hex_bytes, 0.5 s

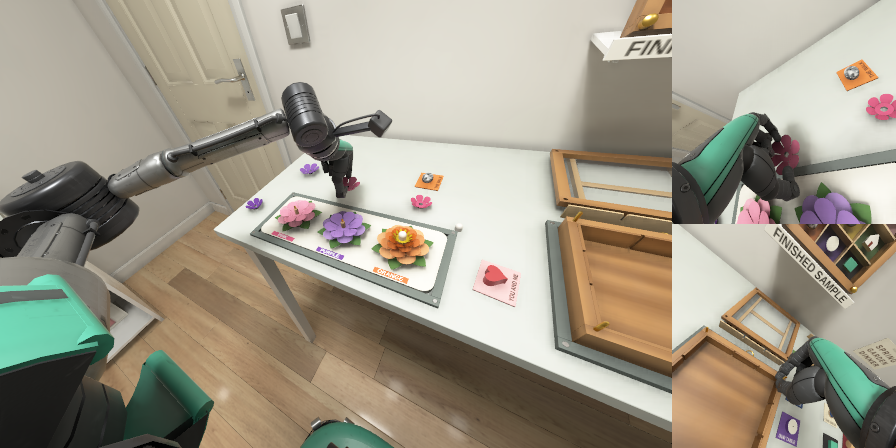R 468 195 141, 0 100 -1, 51 0 86, 0, tips 14 41 123, 19 52 126, 6 44 68, -10 41 61, -21 40 55. L -20 294 426, 1 100 0, -22 1 -98, 26, tips 17 -19 106, 16 -76 108, 6 -44 68, -10 -41 61, -22 -40 55. Base. Head 31 30. Camera 1164, -10 69 72, 99 15 0

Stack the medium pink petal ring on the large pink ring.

800800800800800800FFF800800800800800800800800800800800800800800800329A016F3803805ADAC19800800800800800800800800800800800800800800800800800800800800
